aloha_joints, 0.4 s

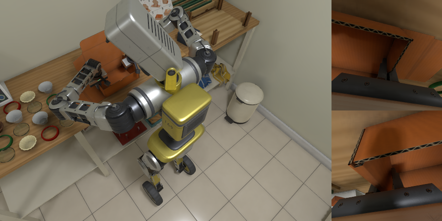R joints 98 24 -126 100 56 -53 94, 519 -103 33, 49 1 -87, 0 100 1, 26. L joints 70 31 -85 90 62 -78 60, 507 122 20, 21 0 -98, 1 100 1, 3. Torso joints 452. Base. Camera -356 372 1007, 40 -37 -84, -66 -75 2
[1.225, 0.535, -1.488, 1.564, 1.087, -1.369, 1.046, 0.03, 1.704, 0.418, -2.195, 1.737, 0.981, -0.922, 1.644, 0.24, 0.452, 0.000, 0.000, 0.000]

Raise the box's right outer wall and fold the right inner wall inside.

[1.208, 0.525, -1.505, 1.543, 1.070, -1.355, 1.044, 0.00, 1.703, 0.440, -2.207, 1.728, 0.990, -0.919, 1.613, 0.07, 0.451, 0.000, 0.000, 0.000]
